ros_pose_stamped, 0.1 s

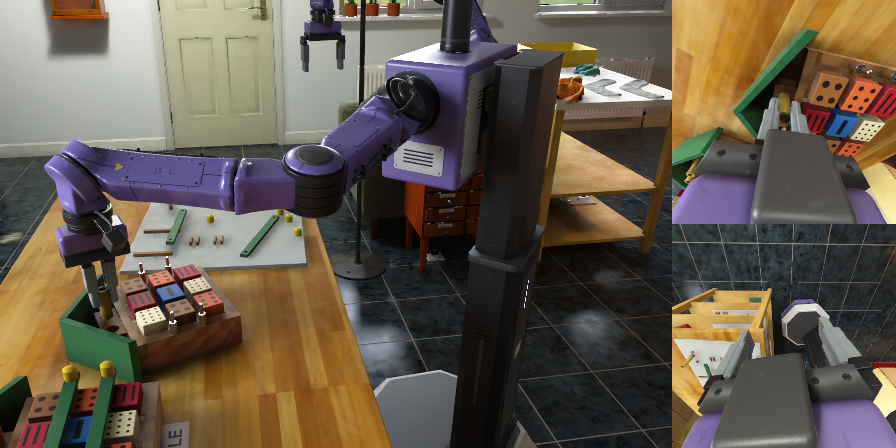R 529 -245 278, 0 0 -100, -62 -79 0, 94. L 335 723 87, 1 0 -100, -46 -89 0, 17. Base. Camera -406 1239 596, 47 -78 -42, -86 -52 0
right_pose: {position: {x: 0.5289, y: -0.2446, z: 0.2779}, orientation: {x: -0.945, y: 0.327, z: 0.001, w: 0.001}}
right_gripper: {position: 0.0940}
left_pose: {position: {x: 0.3346, y: 0.7232, z: 0.0870}, orientation: {x: 0.972, y: -0.235, z: 0.005, w: 0.001}}
left_gripper: {position: 0.0169}
base: {forward: 0.0000, left: 0.0000, turn_left: 0.000}

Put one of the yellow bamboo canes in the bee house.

right_pose: {position: {x: 0.5290, y: -0.2445, z: 0.2779}, orientation: {x: -0.945, y: 0.327, z: 0.001, w: 0.001}}
left_pose: {position: {x: 0.3347, y: 0.7234, z: 0.0724}, orientation: {x: 0.972, y: -0.235, z: 0.006, w: 0.001}}
left_gripper: {position: 0.0122}
